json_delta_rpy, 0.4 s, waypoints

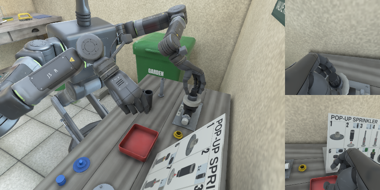R 519 -135 187, 11 40 -91, 97 -26 0, 22, tips 15 21 124, 15 72 126, 7 44 74, -10 41 66, -21 39 60. L 577 149 128, 30 -25 -92, -65 -76 0, 40, tips 15 -18 124, 21 -73 125, 4 -73 125, -12 -73 122, -27 -74 109. Base. Camera 769 -434 511, -52 63 -58, 76 65 2

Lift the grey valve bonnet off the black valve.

{"right": {"position": {"x": 0.0, "y": 0.2, "z": 0.1}, "grip": 0.24, "thumb": {"thumb_x": -0.1, "thumb_y": 0.0, "thumb_z": 0.0}, "index": {"index_x": -0.1, "index_y": 0.2, "index_z": 0.0}, "middle": {"middle_x": 0.0, "middle_y": 0.0, "middle_z": 0.1}, "ring": {"ring_x": 0.0, "ring_y": 0.0, "ring_z": -0.5}, "little": {"little_x": 0.2, "little_y": 0.1, "little_z": 0.0}}, "left": {"position": {"x": 0.7, "y": 0.7, "z": 0.1}, "rotation": {"roll": 0.0, "pitch": 0.1, "yaw": 0.1}, "grip": 0.28, "thumb": {"thumb_x": -0.5, "thumb_y": -6.4, "thumb_z": 0.0}, "index": {"index_x": 0.0, "index_y": 8.2, "index_z": 0.0}, "middle": {"middle_x": 0.0, "middle_y": 8.2, "middle_z": 0.0}, "ring": {"ring_x": 0.0, "ring_y": 8.3, "ring_z": 0.0}, "little": {"little_x": -0.1, "little_y": 8.2, "little_z": 0.0}}}
